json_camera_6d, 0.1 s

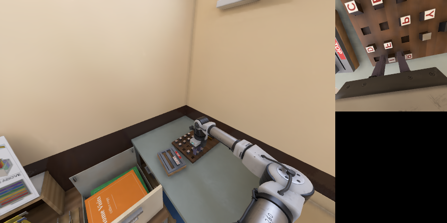R 191 260 730, 1 87 50, 79 -31 53, 32. Base. Camera 1423, 0 -87 -49
{"arm": {"position": [0.191, 0.260, 0.730], "rotation": [-0.609, -0.390, 0.691, 0.793, -0.306, 0.526], "gripper": 0.032}, "base": [0.000, 0.000, 0.000]}

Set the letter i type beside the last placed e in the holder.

{"arm": {"position": [0.191, 0.260, 0.730], "rotation": [-0.608, -0.390, 0.691, 0.794, -0.306, 0.526], "gripper": 0.000}, "base": [0.000, 0.000, 0.000]}
